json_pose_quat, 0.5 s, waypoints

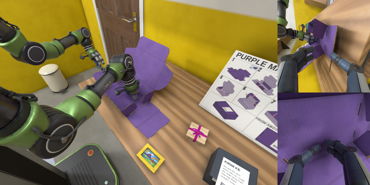R 518 -18 846, 20 38 -90, 5 91 40, 13, tips 0 -16 145, 12 14 147, -12 14 147. L 493 267 898, 1 -92 -39, 0 39 -92, 39, tips 0 24 144, 12 -33 147, -12 -33 146. Base. Camera 247 -448 1371, 42 56 -71, 78 -63 -3
{"right": {"position": [0.518, -0.018, 0.846], "rotation": [0.095, 0.044, 0.974, 0.202], "gripper": 0.013, "thumb": [0.000, -0.016, 0.145], "index": [0.012, 0.014, 0.147], "middle": [-0.012, 0.014, 0.147]}, "left": {"position": [0.493, 0.267, 0.898], "rotation": [0.004, -0.002, 0.834, -0.551], "gripper": 0.039, "thumb": [0.000, 0.024, 0.144], "index": [0.012, -0.033, 0.147], "middle": [-0.012, -0.033, 0.146]}, "base": [0.000, 0.000, 0.000]}

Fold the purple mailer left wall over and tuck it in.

{"right": {"position": [0.516, -0.018, 0.832], "rotation": [0.091, 0.044, 0.974, 0.204], "gripper": 0.037, "thumb": [0.000, -0.039, 0.151], "index": [0.012, 0.014, 0.146], "middle": [-0.012, 0.014, 0.146]}, "left": {"position": [0.493, 0.262, 0.895], "rotation": [0.001, -0.002, 0.830, -0.558], "gripper": 0.054, "thumb": [0.000, 0.039, 0.147], "index": [0.012, -0.033, 0.146]}}
